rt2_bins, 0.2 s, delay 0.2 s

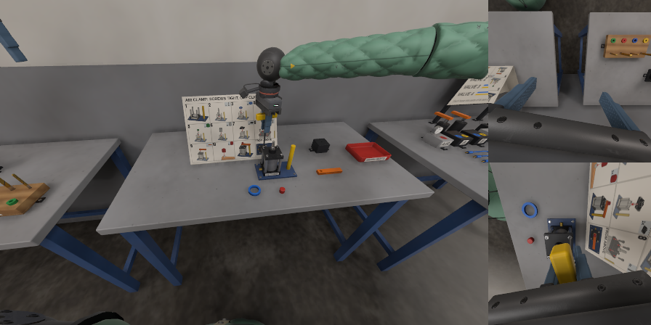R 707 -11 205, 0 0 -100, 90 43 0, 17. L 546 656 448, 0 0 -100, 0 100 0, 110. Base. Camera 144 13 507, 76 8 -65, 10 -99 0

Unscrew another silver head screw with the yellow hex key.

0 129 128 128 127 128 41 255 128 128 128 128 128 128 0 128 128 128
